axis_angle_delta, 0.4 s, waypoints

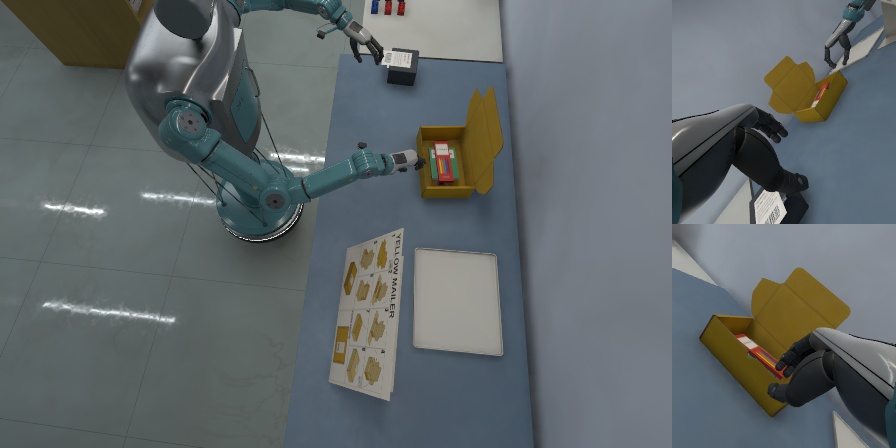R 705 -133 904, 33 20 -92, 87 32 38, 22, tips 15 29 124, 21 65 125, 4 65 125. L 531 269 952, 37 -17 -91, -81 42 -41, 66, tips 15 -6 124, 21 -87 125, 4 -87 125. Base. Camera 558 -739 1920, -7 35 -93, 99 12 -3

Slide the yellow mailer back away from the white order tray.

right position: 5.3 4.2 -2.7; rotation: 0.35 0.29 -0.89 12.8; gripper: 2.2; thumb: 0.0 0.0 0.0; index: 0.0 0.0 0.0; middle: 0.0 0.0 0.0
left position: 0.0 0.0 0.0; rotation: -0.89 -0.18 -0.42 0.1; gripper: 6.6; thumb: 0.0 0.0 0.0; index: 0.0 0.0 0.0; middle: 0.0 0.0 0.0
